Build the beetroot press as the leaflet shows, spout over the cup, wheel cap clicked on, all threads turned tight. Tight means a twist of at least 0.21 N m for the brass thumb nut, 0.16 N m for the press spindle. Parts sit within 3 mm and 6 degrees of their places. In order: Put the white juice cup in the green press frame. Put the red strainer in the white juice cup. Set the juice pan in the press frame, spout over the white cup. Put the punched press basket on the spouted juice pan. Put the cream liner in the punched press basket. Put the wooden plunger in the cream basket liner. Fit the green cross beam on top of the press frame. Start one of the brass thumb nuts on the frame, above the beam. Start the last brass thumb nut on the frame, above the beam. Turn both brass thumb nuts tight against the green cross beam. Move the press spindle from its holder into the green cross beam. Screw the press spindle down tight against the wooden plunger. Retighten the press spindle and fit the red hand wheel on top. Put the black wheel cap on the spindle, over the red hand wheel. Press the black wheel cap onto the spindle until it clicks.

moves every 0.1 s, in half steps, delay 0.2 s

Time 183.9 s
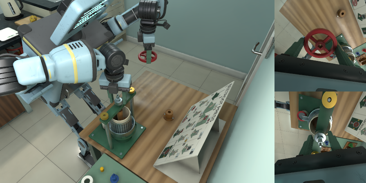C544 R478643382500600500589500454043e409575349 L509629440499600500505500400088e525589514

hold
hold
R500500500500498500460
R500500500500498500460
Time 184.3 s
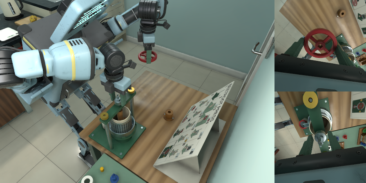C544 R478643382501600500582499442043e408574349 L509629440499600500505500400088e525588514

R500500500500500500465
hold
R500500500500498500500
R499500502499466502500e509530478
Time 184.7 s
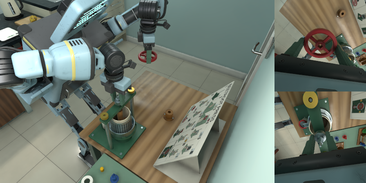C544 R478643382501600500582499442031e408574349 L509629440499600500505500400088e525588514

R499498502499422502500e519568451
R500498500500398500500
R500498500502392501500
R500498500500392500500
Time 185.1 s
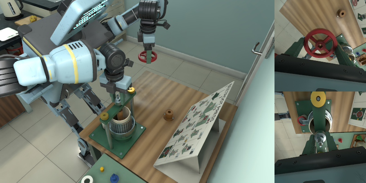C544 R478643382501600500599499487031e411584342 L509629440499600500505500400088e525588514

R498498499500392500500
R498498499499392502500
R498498499499392502500
R498498499500390500500e507522492
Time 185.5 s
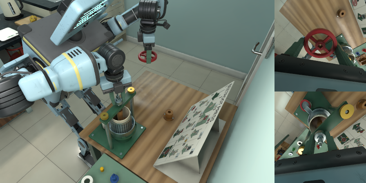C544 R478643382501600500577499564031e412591339 L509629440499600500505500400088e525588514

R498498499498390499500
R498498499497392501500
R498498499497392501500
R498498499497392501500e508518497
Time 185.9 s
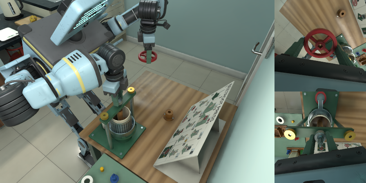C544 R478642382501600501515499599031e414597337 L509629440499600500505500400088e525589514

R499498497497392501500
R499498497498390499500
R499498497498390499500e508518497
R499498497498392499500
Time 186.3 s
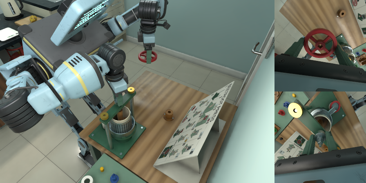C544 R478642382500600501429499571031e416602336 L509629440499600500505500400088e525589514

R499498497498392499500
R501498498498392499500e507516498
R501498498498392499500
R501498498498390499500
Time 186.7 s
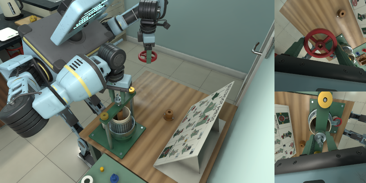C544 R478642382500600502400499506031e418606335 L509629440499600500505500400088e525589514

R501498498498390499500
R501498498498394499500e506512500
R501498498498396499500e499492502
R503498499498394499500e497490501
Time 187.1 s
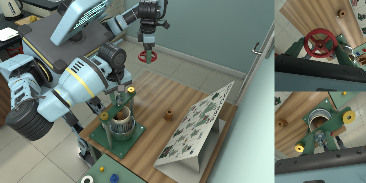C544 R478642382499600501435500424031e420610335 L509629440499600500505500400088e525589514

R503498499498392499500
R502498501498392499500e506512500
R502498501498392499500
R502498501498420499500
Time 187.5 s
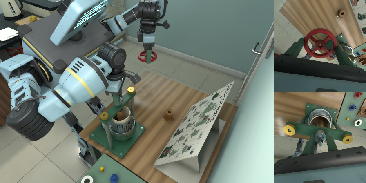C544 R478642382499600501510501401031e421611335 L509629440499600500505500400088e525588514

R502500501498464499500
hold
hold
R502500501498500499512
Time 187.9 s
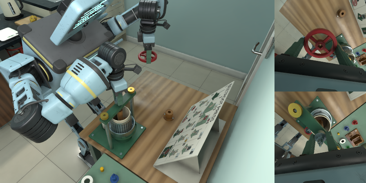C544 R478642382499600500545501411031e422612336 L509629440499600500505500400088e525588514

hold
hold
hold
R498500499500512500500e494486500
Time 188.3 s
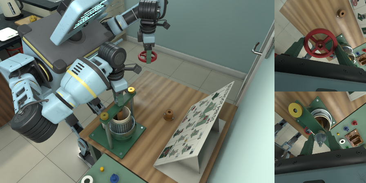C544 R478642382500600500545500411043e422612336 L509629440499600500505500400088e525588514

R500500500500550500500e489474500
R500500500501590498500
R500500500501606498500
R499500497502608501500e489480500
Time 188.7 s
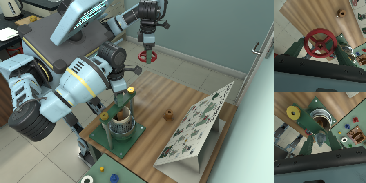C544 R478642382500600500521500402043e420608336 L509629440499600500505500400088e525588514

R500500500502608501500
R498498499500608500500
R500500500500608500500e490478503
R500500500500610500500
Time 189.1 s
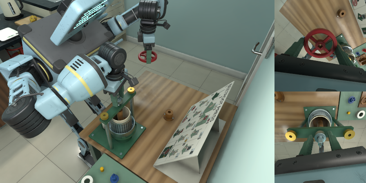C544 R478642382499600500442500418043e418604336 L509629440499600500505500400088e525589514

R500500500501610498500
R498500499501608498500
R498500499500608500500e490476505
R500498500500608500500
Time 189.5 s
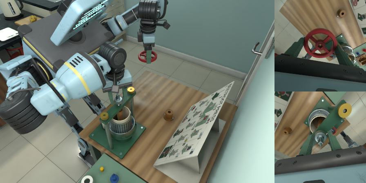C544 R478642382500600501401500488043e416600336 L509629440499600500505500400088e525589514

R499500502500608500500
R499500502502608501500e489474506
R500500500501608498500
R500500500501608498500
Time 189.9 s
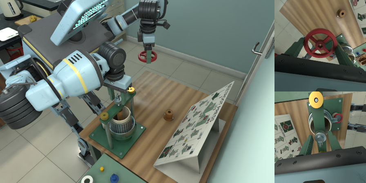C544 R478642382499600501431499572043e414595338 L509629440499600500505500400088e525589514

R500500500500608500500e490474509
R500500500500610500500
R499500502500610500500
R499500502500608500500e491472513
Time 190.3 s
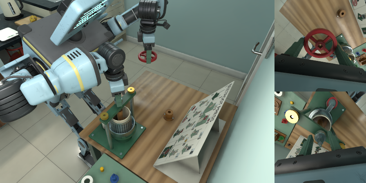C544 R478642382501600501506499600043e412589340 L509629440499600500505500400088e525588514

R500498500500608500500
R500498500500608500500
R500500500500608500500e490468520
R500500500501608498500
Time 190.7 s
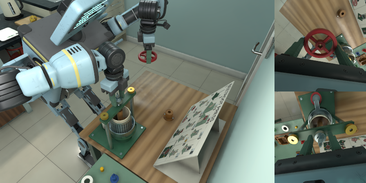C544 R478641382500600500571500570043e410583343 L509629440499600500505500400088e525589514

R500500500501608498500
R500500500500608500500e493468525
R500500500502608501500
R502500501500598500500
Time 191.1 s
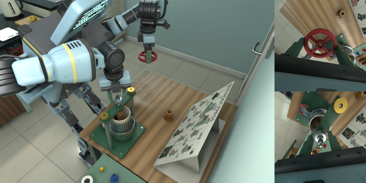C544 R478642382501600500600499496043e408576348 L509629440499600500505500400088e525589514

R500500500500558500500
hold
R500500500500502500500
hold
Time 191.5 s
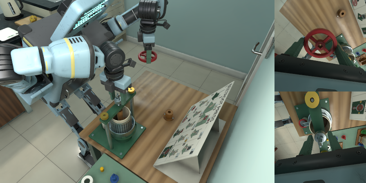C544 R478642382501600500582499442043e407572351 L509629440499600500505500400088e525589514

hold
R500500500500500500460
R500500500500500500460
R500500500500500500465
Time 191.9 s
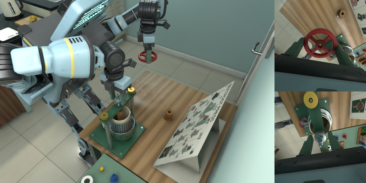C544 R478642382501600499582499442035e408572351 L509629440499600500505500400088e525589514

hold
R500500500500490500500e503514486
R500500500500448500500e513552456
R500500500500410500500e524590437
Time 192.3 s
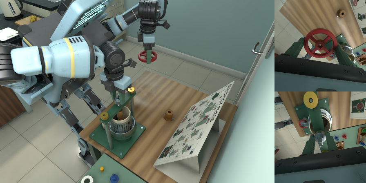C544 R478642382501600499583499445031e408574350 L509629440499600500505500400088e525589514

R500498500500394500500e525588447
R500498500500392500500
R500498500500392500500
R500498500499392502500
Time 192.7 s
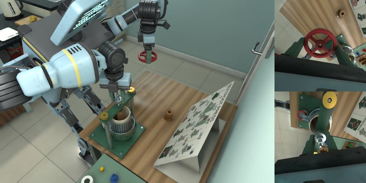C544 R478641382501600500599499516031e412590340 L509629440499600500505500400088e525589514

R498498499499390502500
R498498499499392502500
R498498499499394502500e505510498
R498498499499396502500
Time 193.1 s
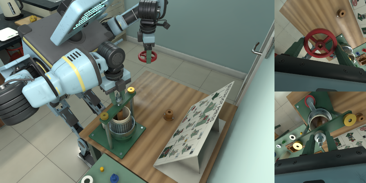C544 R478641382501600501555499583031e414596337 L509629440499600500505500400088e525589514

R498498499497394501500
R498498499497392501500e510518497
R498498499497390501500
R499498497498390499500
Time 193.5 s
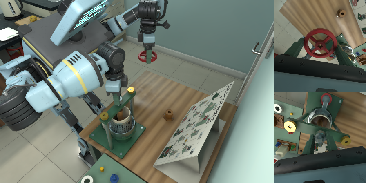C544 R478641382500600501478499598031e416600336 L509629440499600500505500400088e525589514

R501498498498392499500e511516500
R501498498498392499500
R501498498498392499500
R501498498498392499500e507516498
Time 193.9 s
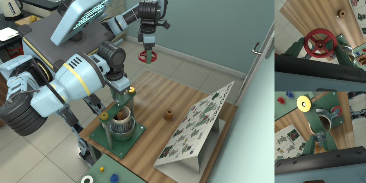C544 R478641382500600501419499558031e418604336 L509629440499600500505500400088e525589514

R501498498498392499500
R501498498498392499500
R501498498498392499500
R501498498500394500500e500500500
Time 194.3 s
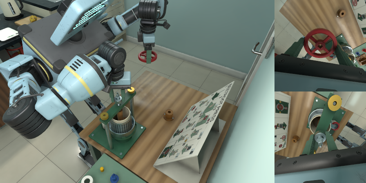C544 R478641382499600501402499480031e420608336 L509629440499600500505500400088e525589514

R500498500500396500500e494488500
R500498500498398499500
R500498500500398500500e499492502
R500498500500396500500e494488500
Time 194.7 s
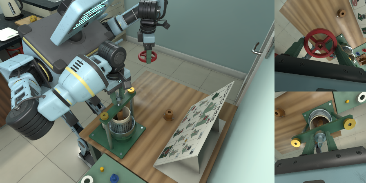C544 R478641382499600500446500416031e420609336 L509629440499600500505500400088e525589514

R500498500500394500500
R500498500500394500500
R500500500498424499500e504510500
R500500500498468499500
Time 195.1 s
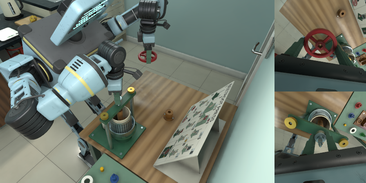C544 R478640382500600500522501403031e421610336 L509629440499600500505500400088e525589514

hold
hold
R500500500500500500512
hold
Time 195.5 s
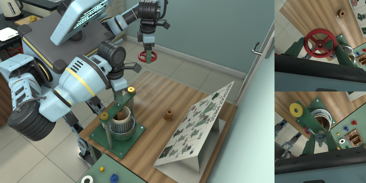C544 R478640382500600500545500411031e421610336 L509629440499600500505500400088e525589514

hold
hold
R500500500498502499500
R500500500500534500500e490472503
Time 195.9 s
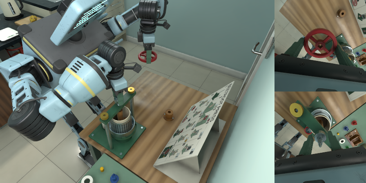C544 R478640382500600500545500411043e421610336 L509629440499600500505500400088e525589514

R500500500500576500500e484462502
R500498500500602500500
R500500500500608500500e490476503
R501500498501608498500
